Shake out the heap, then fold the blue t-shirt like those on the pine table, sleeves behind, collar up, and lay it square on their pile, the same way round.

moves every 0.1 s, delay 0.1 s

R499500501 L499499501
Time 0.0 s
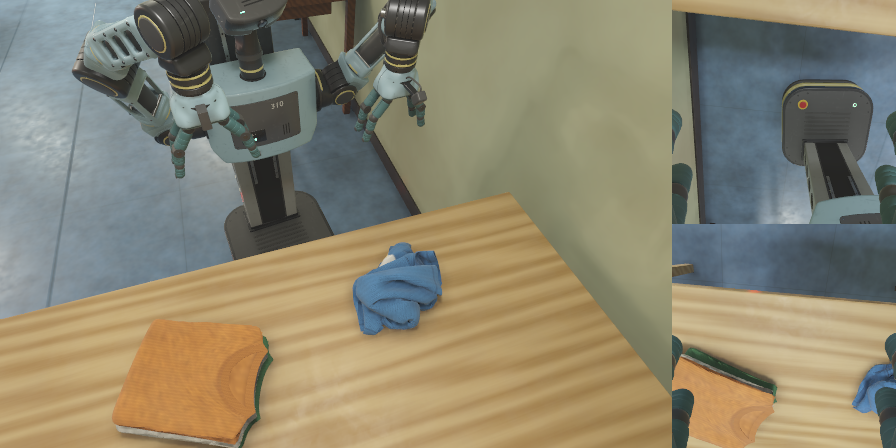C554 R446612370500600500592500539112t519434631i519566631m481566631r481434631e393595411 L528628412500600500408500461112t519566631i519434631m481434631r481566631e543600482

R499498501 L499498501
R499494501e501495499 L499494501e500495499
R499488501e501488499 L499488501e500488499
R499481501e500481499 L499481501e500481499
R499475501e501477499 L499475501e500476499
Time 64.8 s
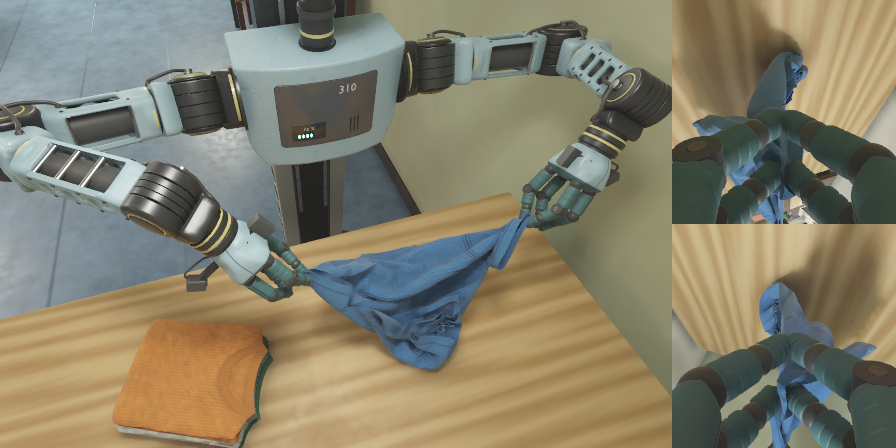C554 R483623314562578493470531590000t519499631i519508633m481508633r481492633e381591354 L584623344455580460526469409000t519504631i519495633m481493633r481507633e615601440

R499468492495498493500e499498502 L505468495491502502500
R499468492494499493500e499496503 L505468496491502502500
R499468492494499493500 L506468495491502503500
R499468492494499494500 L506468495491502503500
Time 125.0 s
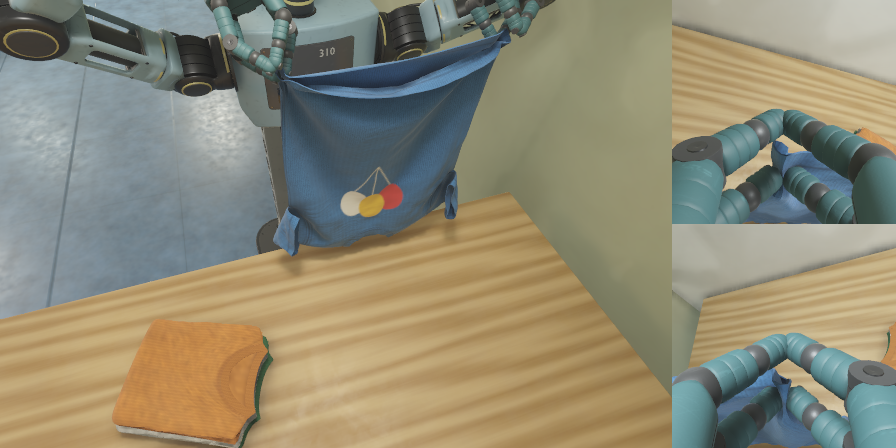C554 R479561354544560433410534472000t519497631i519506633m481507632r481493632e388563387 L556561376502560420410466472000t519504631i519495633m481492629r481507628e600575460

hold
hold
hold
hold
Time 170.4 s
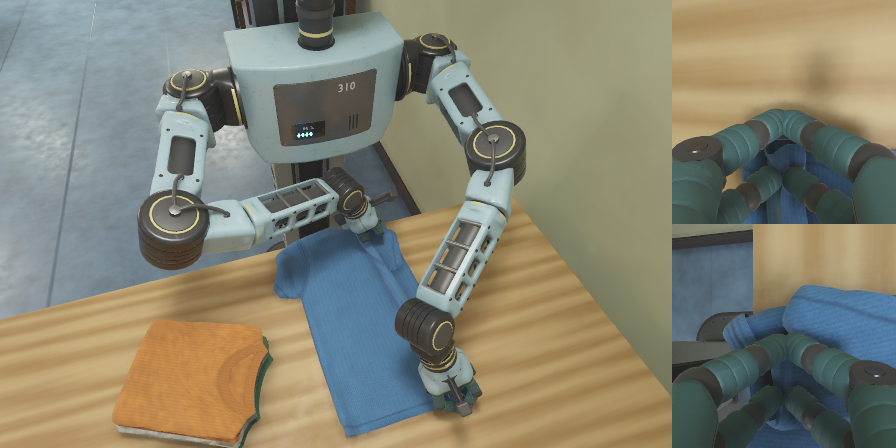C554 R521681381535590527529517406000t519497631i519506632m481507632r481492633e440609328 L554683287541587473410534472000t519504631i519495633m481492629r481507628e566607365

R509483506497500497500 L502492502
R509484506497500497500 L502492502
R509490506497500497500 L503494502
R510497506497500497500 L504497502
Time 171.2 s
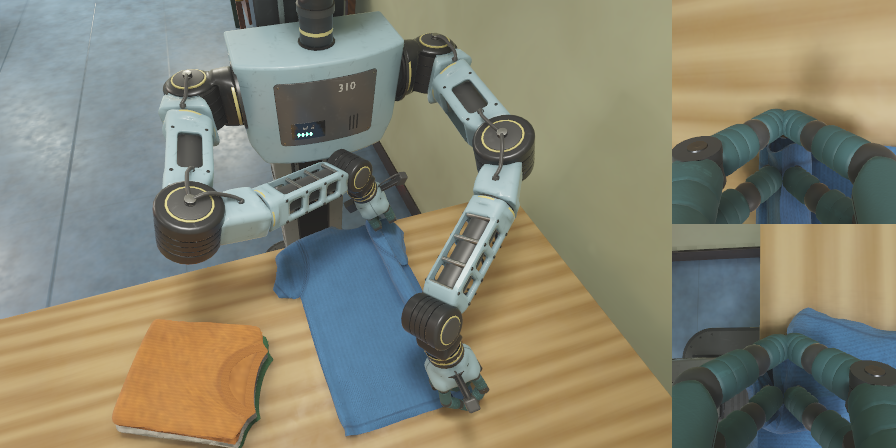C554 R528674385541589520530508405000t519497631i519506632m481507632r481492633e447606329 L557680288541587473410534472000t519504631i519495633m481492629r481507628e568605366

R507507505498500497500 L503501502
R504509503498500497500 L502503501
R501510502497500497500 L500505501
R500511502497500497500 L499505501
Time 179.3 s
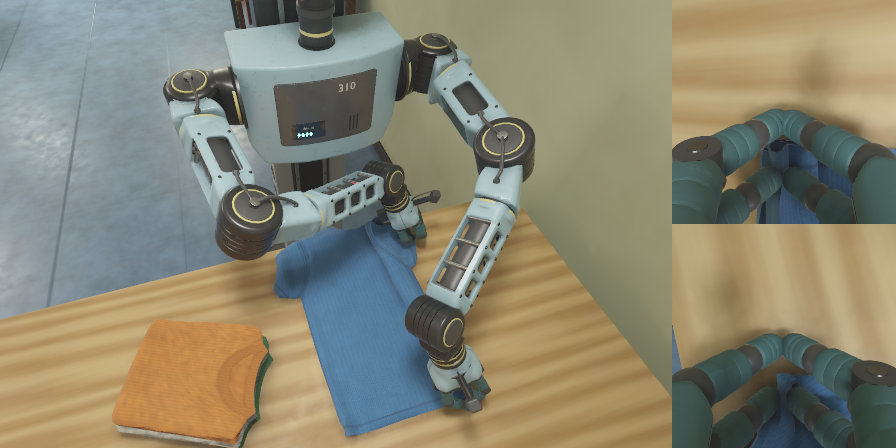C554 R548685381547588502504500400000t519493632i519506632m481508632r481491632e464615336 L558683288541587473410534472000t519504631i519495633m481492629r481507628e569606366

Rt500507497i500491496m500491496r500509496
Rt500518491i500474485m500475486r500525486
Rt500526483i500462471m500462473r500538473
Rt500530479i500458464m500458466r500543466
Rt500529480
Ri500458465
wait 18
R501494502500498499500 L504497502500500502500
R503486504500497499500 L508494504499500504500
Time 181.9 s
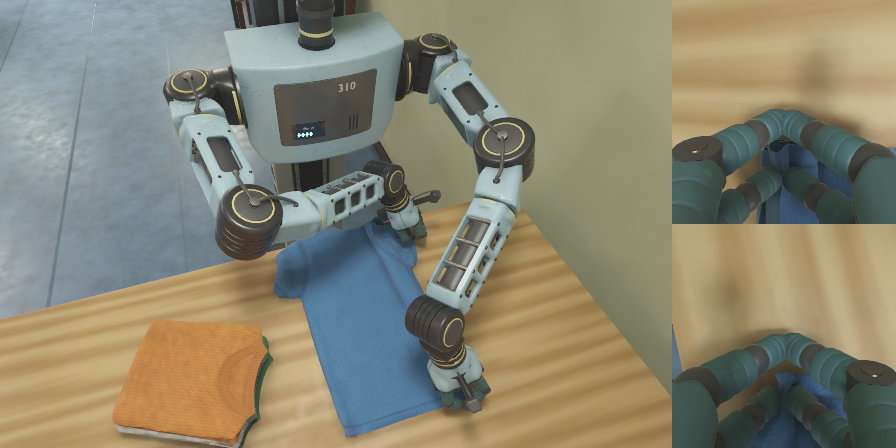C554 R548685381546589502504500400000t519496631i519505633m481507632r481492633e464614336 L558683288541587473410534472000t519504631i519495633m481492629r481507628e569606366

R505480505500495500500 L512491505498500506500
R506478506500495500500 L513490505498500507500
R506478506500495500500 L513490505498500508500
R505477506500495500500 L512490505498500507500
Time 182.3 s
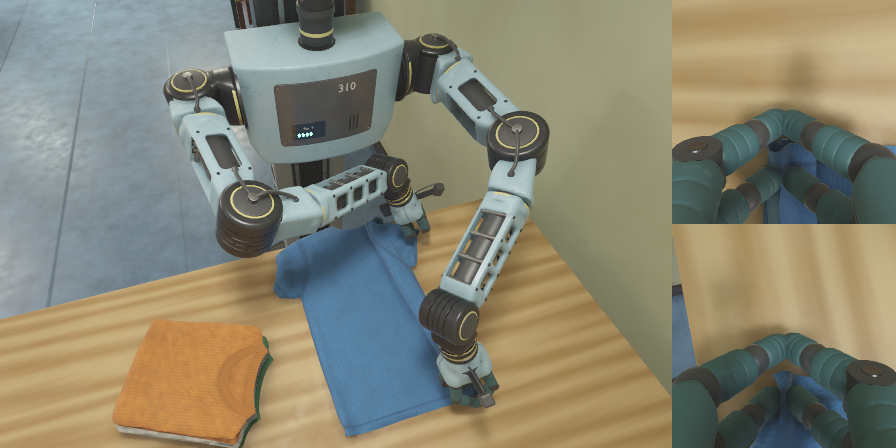C554 R550680382547588504509500400000t519496631i519505633m481507632r481492633e465612335 L562681289536589472408528472000t519504631i519495633m481492629r481507628e575604368

R505477505500495500500 L512491505498500507500
R505478505500495500500 L512492505498500507500
R505481505500494499500 L512495505498500507500
R504484505500494499500 L512498505497500507500
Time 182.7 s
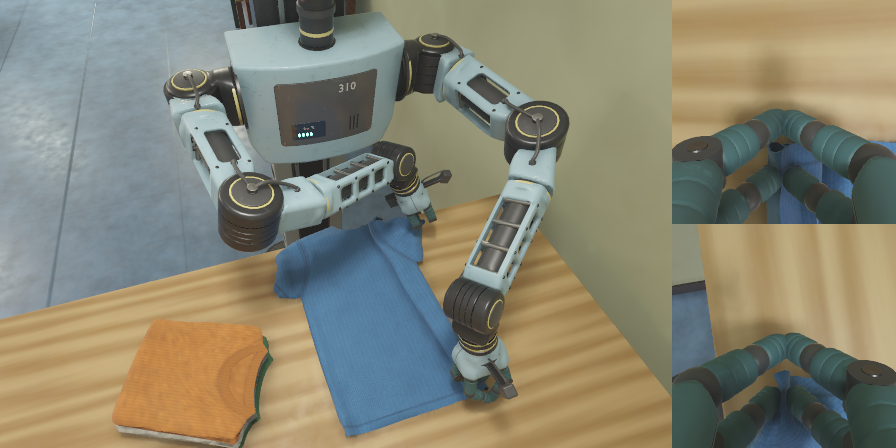C554 R552672384546588507514500401000t519496631i519505633m481507632r481492633e466608336 L566678291528591470406520471000t519504631i519495633m481492629r481507628e582602372

R504485504500494498500 L512501505497500507500
R504486504500494498500 L512502504498500507500
R504487504500494498500 L511503505498500507500
R504487504500494499500 L511503505498500507500
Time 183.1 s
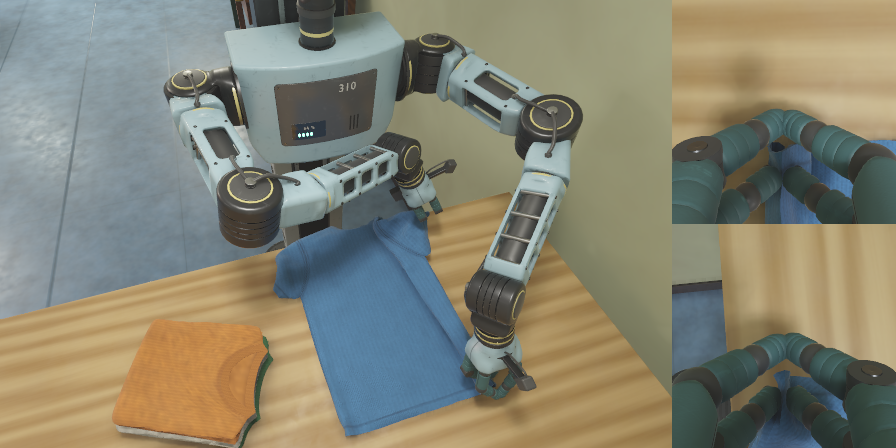C554 R554667385547588510521500402000t519496631i519505633m481507632r481492633e466605336 L570678292521592467405511470000t519504631i519495633m481492629r481507628e589602376

R504487504500494499500 L512503505498500507500
R504487504501495499500 L511502504498500506500
R503491504 L507501503498500504500
R500495502500498499500 L503500502499500502500
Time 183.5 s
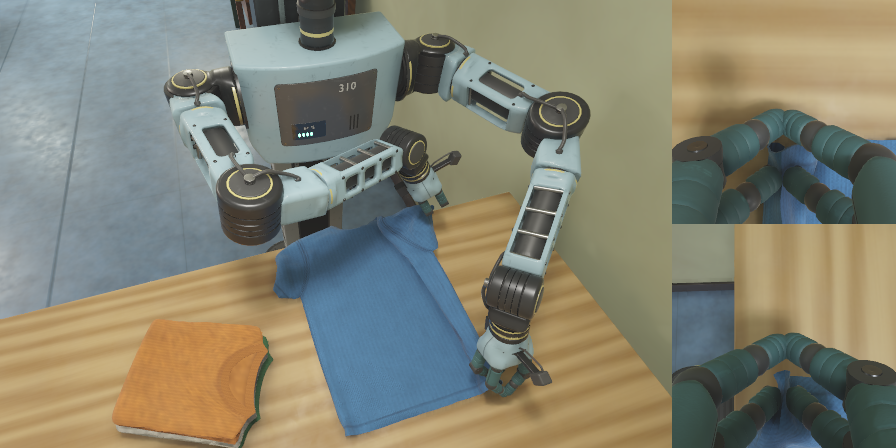C554 R555663386547587513527500404000t519496631i519505633m481507632r481492633e467604336 L574679293514593465405503470000t519504631i519495633m481492629r481507628e593604380

R499498501
hold
hold
hold
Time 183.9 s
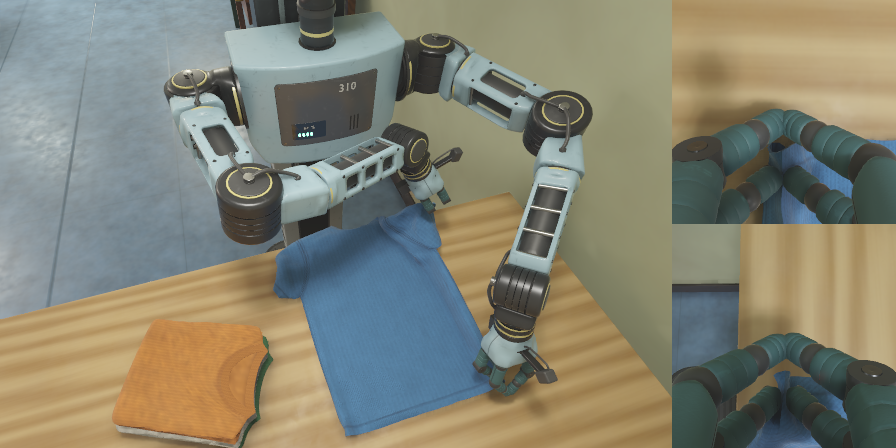C554 R556661387548587515530500405000t519496631i519505633m481507632r481492633e467604336 L575679293511593464405500470000t519504631i519495633m481492629r481507628e595604382

hold
R498500501
L498500500
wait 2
L498499501
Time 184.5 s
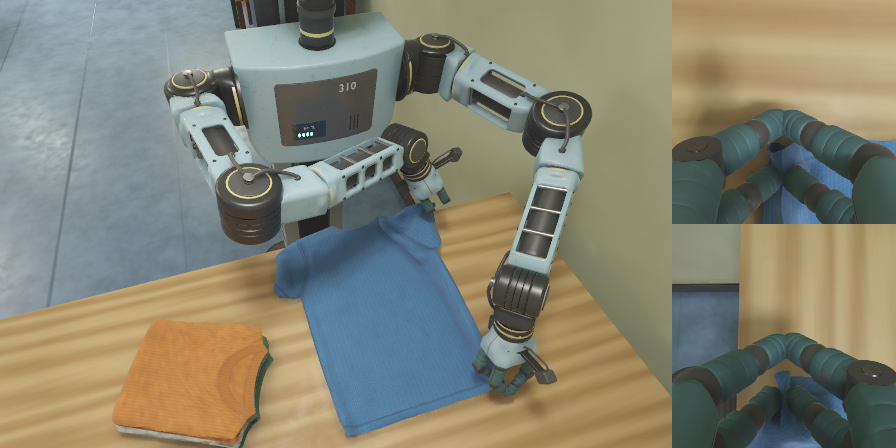C554 R556662387548587515530500405000t519496631i519505633m481507632r481492633e467604336 L575679293511593464405500470000t519504631i519495633m481492629r481507628e594604381

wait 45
R502500501
R505500502501500499500
R508500503501500498500
R510500504
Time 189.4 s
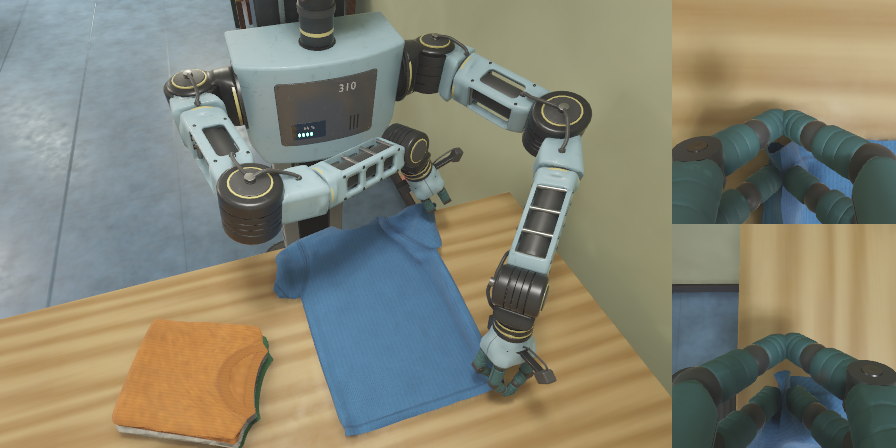C554 R556662387548587515530500405000t519496631i519505633m481507632r481492633e467604336 L575679293511593464405500470000t519504631i519495633m481492629r481507628e594604381

R512501504500500498500
R513501505500500498500
R514501505501500497500
R513500505501500497500
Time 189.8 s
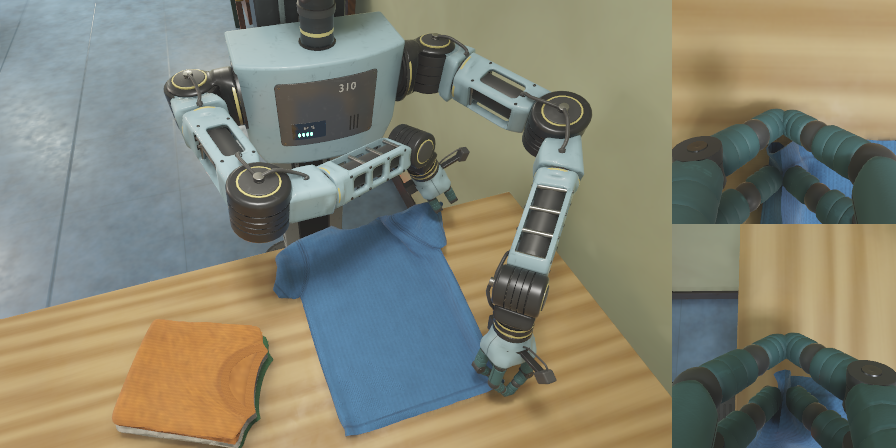C554 R561662388550586515530500405000t519496631i519505633m481507632r481492633e470605338 L575679293511593464405500470000t519504631i519495633m481492629r481507628e594604381

R513500505501500497500
R512500504
R511501504500500498500
R509500503500500498500
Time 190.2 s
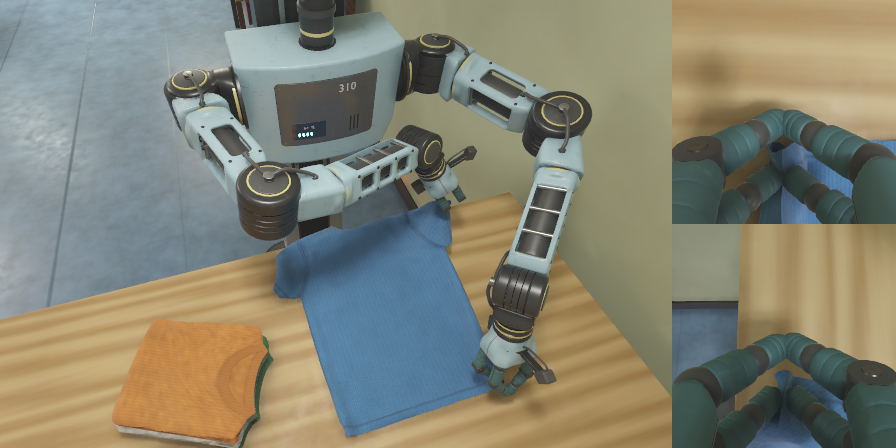C554 R566662389552584516530500405000t519496631i519505633m481507632r481492633e473607340 L575679293511593464405500470000t519504631i519495633m481492629r481507628e594604381

R505500502
hold
hold
hold
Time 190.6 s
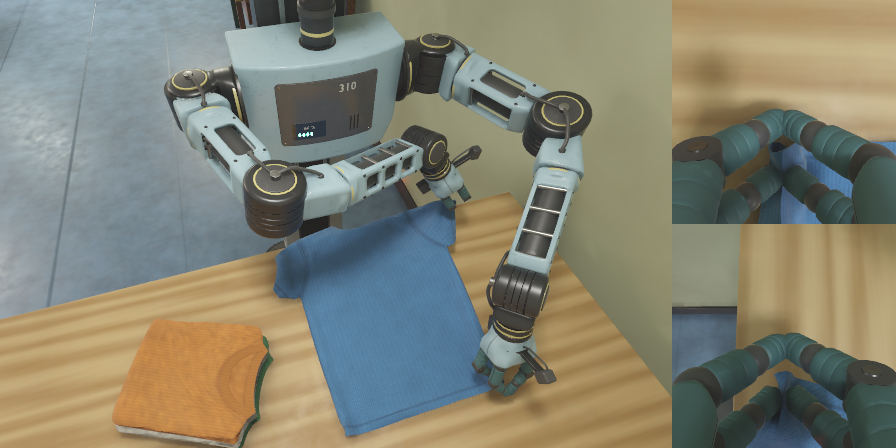C554 R568662390553583516530500405000t519496631i519505633m481507632r481492633e475607341 L575679293511593464405500470000t519504631i519495633m481492629r481507628e594604381

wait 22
R490491499501500500500 L497497500500500499500
R482484497502500499500 L494495499501500497500
R475479494502500499500 L491494498501500496500
R473480492502500499500 L490494498501500495500
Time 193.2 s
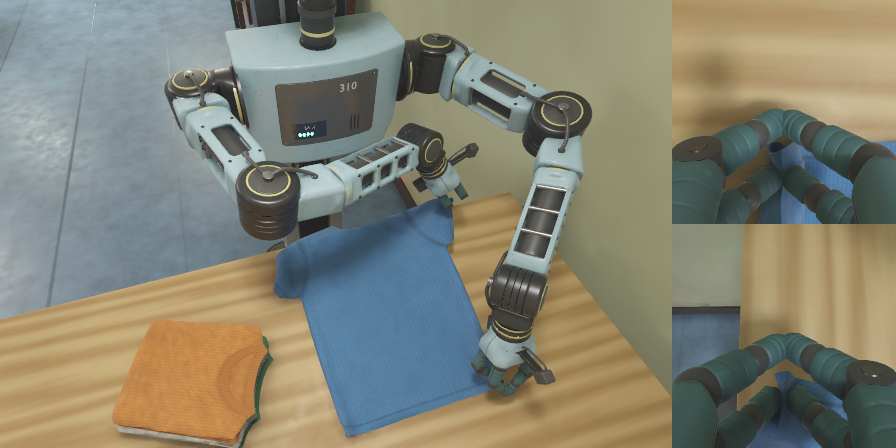C554 R566660390553583517530501404000t519496631i519505633m481507632r481492633e472606339 L575679293512593465405501470000t519504631i519495633m481492629r481507628e594604381

R471483492502500500500 L490495498501500495500
R471486492503500500500 L491495499501500496500
R470489492503500500500 L490496499502500496500
R469492491 L490497498502500496500
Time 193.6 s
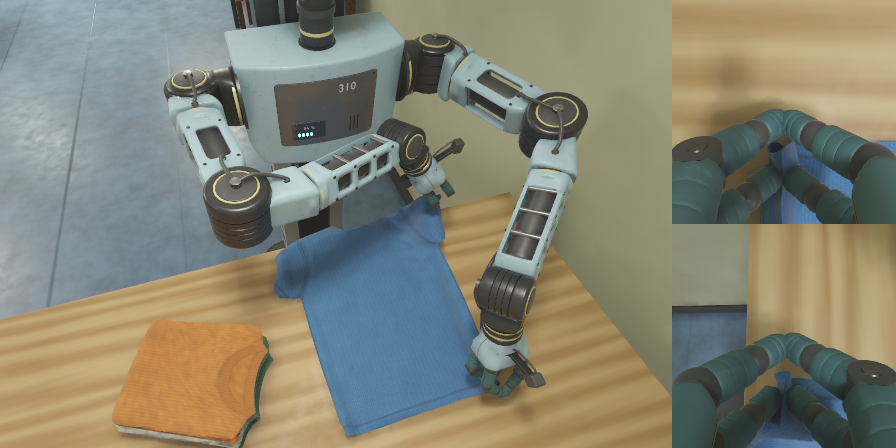C554 R556654386554582520529503404000t519496631i519505633m481507632r481492633e463604334 L571677292518592466405507470000t519504631i519495633m481492629r481507628e591602378

R469494491502500500500 L489497498502500495500
R469496491502500500500 L490498498501500495500
R469499491503500499500e466501492 L490498498501500495500
R469501492e465501493 L490499498501500495500
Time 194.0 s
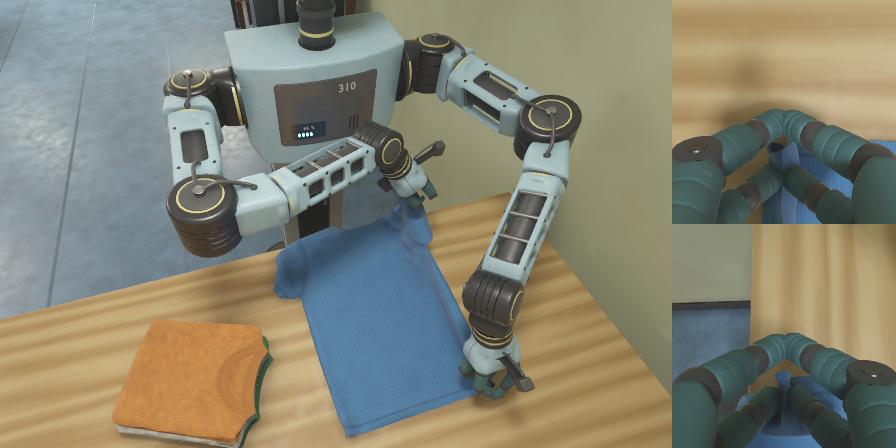C554 R547652383555581521529505405000t519496631i519505633m481507632r481492633e453603330 L569677291522592468405512471000t519504631i519495633m481492629r481507628e587602375

R470504492503500500500e465504494 L490499498501500496500e486498491
R471506492502500500500e466505496 L490500498501500496500
R472509492503500500500e467506498 L491500499501500496500
R473511493 L491501499501500495500
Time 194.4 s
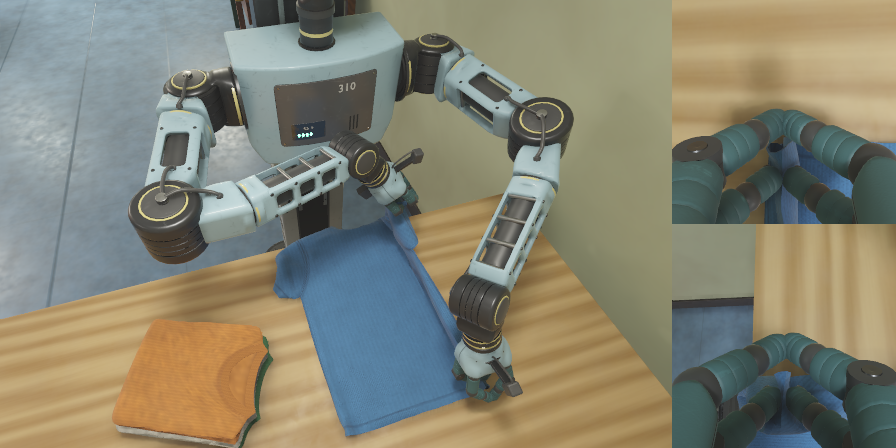C554 R535653380556579524529508405000t519496631i519505633m481507632r481492633e441604328 L565677290527591469406518471000t519504631i519495633m481492629r481507628e583601373

R474513493503500500500 L492502498501500495500
R476515493 L491503498501500495500
R477517493502500500500 L492503499502500495500
R479518494502500500500 L492503499501500496500
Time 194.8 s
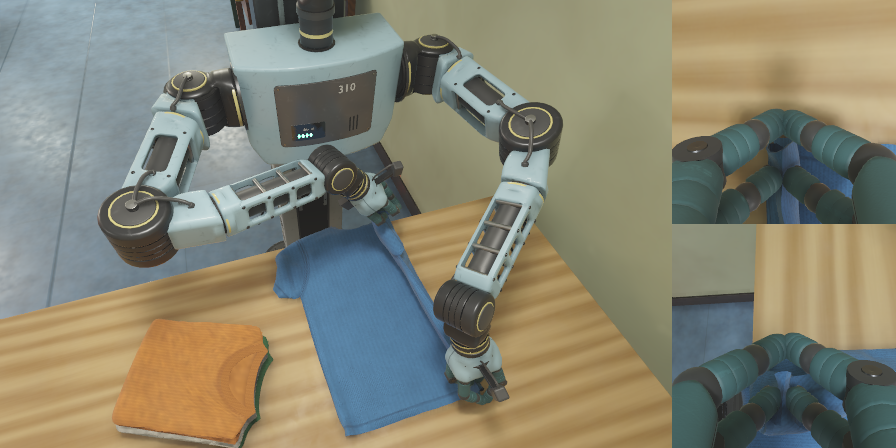C554 R527658377556578526529511405000t519496631i519505633m481507632r481492633e429607328 L563678289532590471407524471000t519504631i519495633m481492629r481507628e579602370

R480520495502500500500 L492503499501500496500
R482521496502500500500 L493504499501500496500
R484523497503500500500 L493504499501500495500
R486523496 L494505499501500495500
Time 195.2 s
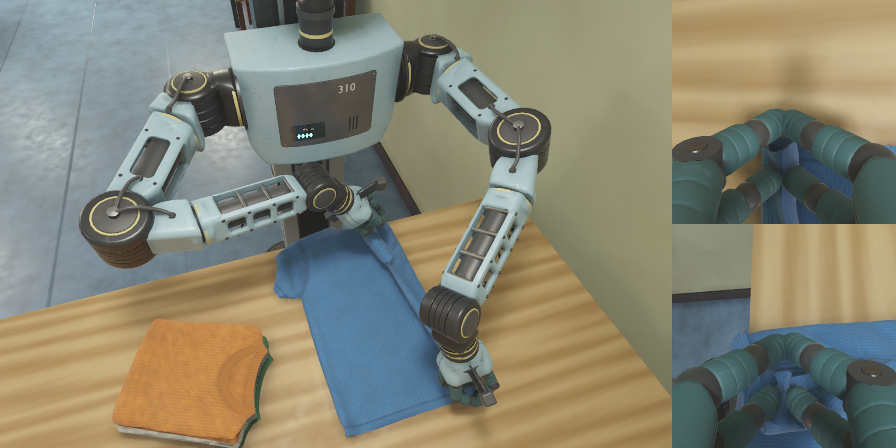C554 R520665375557577528529513405000t519496631i519505633m481507632r481492633e420611330 L560679289537589472409529472000t519504631i519495633m481492629r481507628e574603368

R488524497502500500500 L494505500501500495500
R490524497502500499500 L495505500501500496500
R493525499502500499500 L495505500501500496500
R495524499502500500500 L496505500501500496500
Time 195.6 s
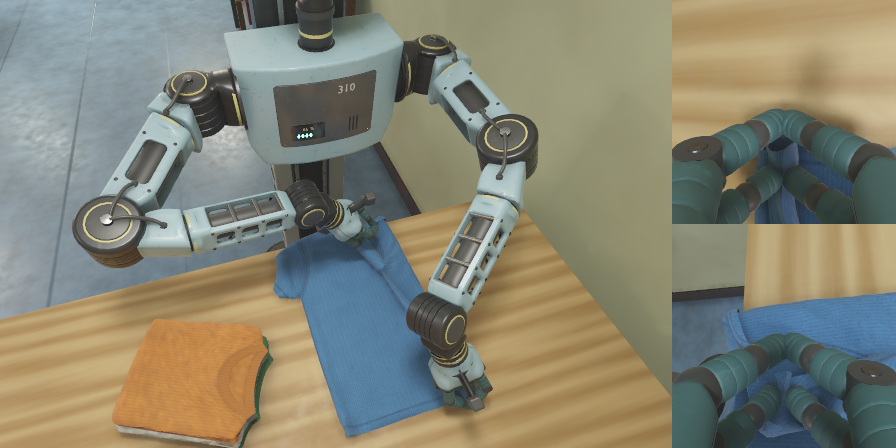C554 R516673373557576531529516406000t519496631i519505633m481507632r481492633e415615331 L558681288541587474410534472000t519504631i519495633m481492629r481507628e570605366

R497516500 L497504500
R498508500
hold
hold
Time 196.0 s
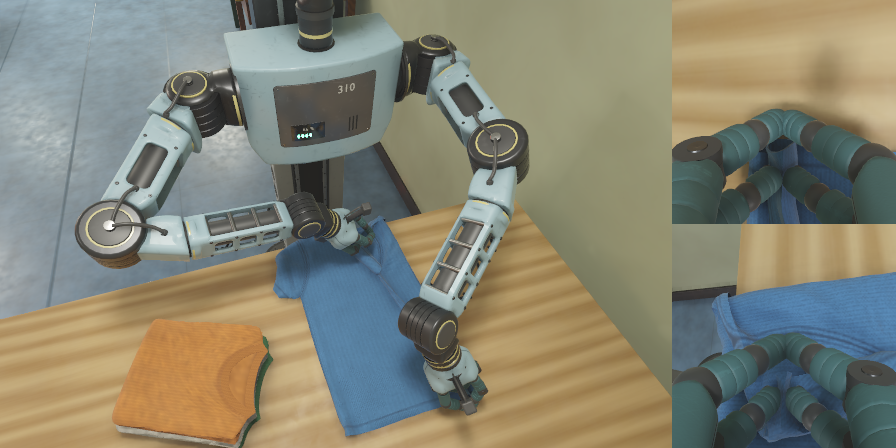C554 R515678373557576532529517406000t519496631i519505633m481507632r481492633e413619333 L557682288544586474411537472000t519504631i519495633m481492629r481507628e566606365

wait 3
R502500502 L502499502
hold
hold
R500499501
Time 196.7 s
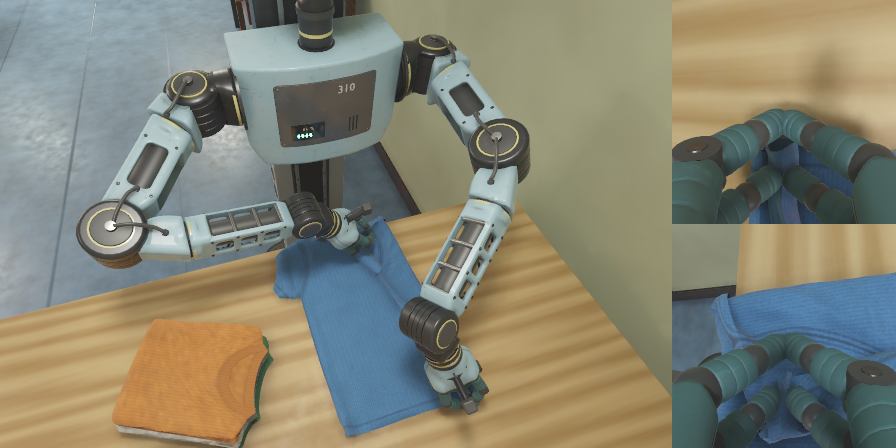C554 R515678373557576532529517406000t519496631i519505633m481507632r481492633e414619332 L558682288544586474411537472000t519504631i519495633m481492629r481507628e567606365

hold
hold
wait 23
R509491504499500500500 L501498501
R517482507497500500500 L502497501
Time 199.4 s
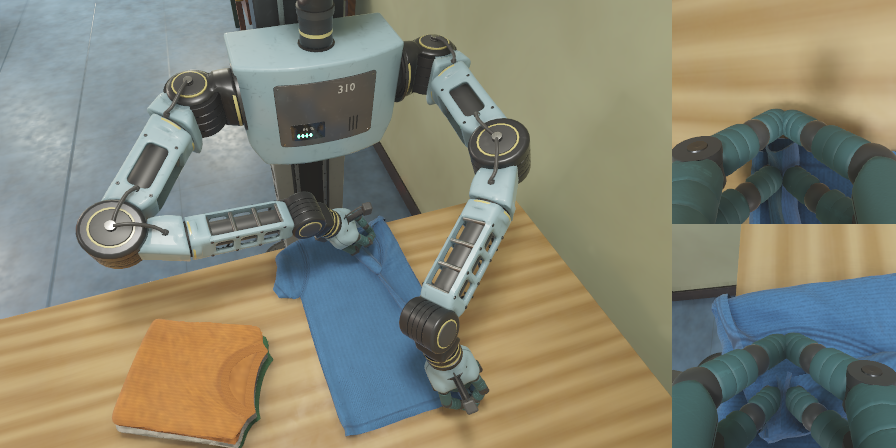C554 R515678373557576532529517406000t519496631i519505633m481507632r481492633e414619332 L558682288544586474411537472000t519504631i519495633m481492629r481507628e567606365

R524476509496500500500 L503497502
R526474510496500500500e531487491 L503497502
R526473510496500501500e534486492 L503497502
R526473510496500501500e534485493 L503496502
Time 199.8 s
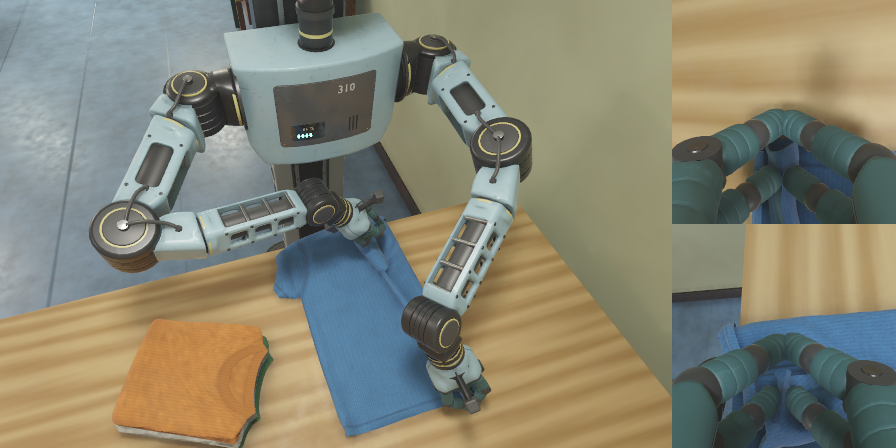C554 R522672375557577529529514405000t519496631i519505633m481507632r481492633e422617330 L559681288544586474411537472000t519504631i519495633m481492629r481507628e568606366

R527476511496500501500 L504496503
R528479511496500500500 L505496503500500501500
R530482511496500500500 L506496503
R530482511497500500500 L506496503500500502500
